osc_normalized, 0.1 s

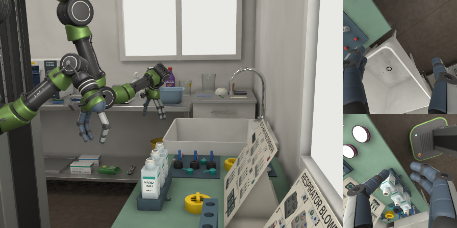R 378 -126 284, -1 0 -100, -98 22 1, 41, tips 0 -30 145, 12 29 147, -12 28 146. L 232 625 195, 0 0 -100, -91 43 0, 126, tips 0 75 145, 12 -74 147, -12 -74 147. Base. Camera 1037 -1084 592, -37 91 -20, 93 38 -2

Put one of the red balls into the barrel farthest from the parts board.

[-0.002, 0.003, 0.001, 0.000, 0.000, 0.000, 0.34, 0.000, 0.000, 0.000, 0.000, 0.000, 0.000, 0.000, 0.000, 0.000, -0.002, 0.003, -0.001, 0.000, 0.000, 0.000, -1.00, 0.000, 0.000, 0.000, 0.000, 0.000, 0.000, 0.000, 0.000, 0.000, -0.095, 0.142, -0.039]
